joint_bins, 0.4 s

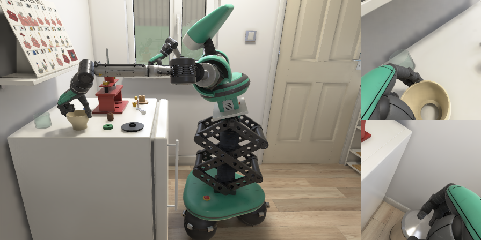R joints 85 49 -40 133 70 -100 60, 459 -104 960, -2 15 -99, 98 20 1, 17, tips 15 24 124, 15 70 125, 7 43 74, -10 41 66, -21 39 60. L joints -28 109 38 56 138 -64 -26, 584 561 911, -1 -31 -95, -100 6 0, 77, tips 15 -3 125, 24 -96 126, 6 -96 125, -10 -40 63, -21 -39 56. Torso joints 120. Base. Camera 56 1368 1219, 15 -93 -35, -99 -16 2

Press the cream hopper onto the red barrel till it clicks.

128 128 128 128 128 128 128 45 128 128 128 128 128 128 128 128 128 128 128 128 128 128 128 169 121 123 156 98 116 164 166 128 128 128 128 128 128 128 129 127 128 128 126 128 127 126 128 128 128 128
